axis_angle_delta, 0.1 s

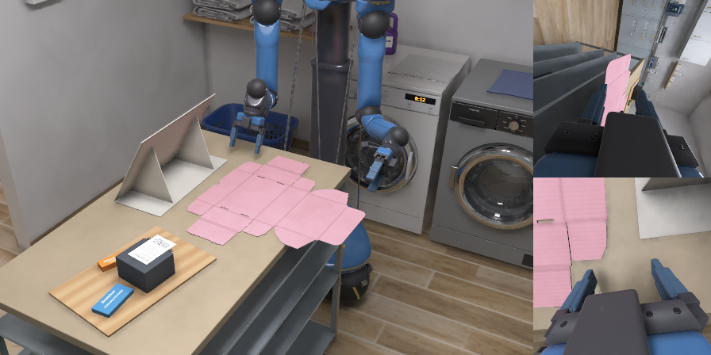R 461 -144 41, 38 -7 -92, -3 -100 7, 94. L 573 374 72, 93 -14 -34, 34 -5 94, 50. Base. Camera 2319 762 1169, -78 -34 -52, -40 92 -1

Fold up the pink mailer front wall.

right position: 0.0 0.0 -0.1
left position: 0.2 0.0 -0.5; rotation: -0.06 -1.00 0.00 1.1; gripper: 4.7
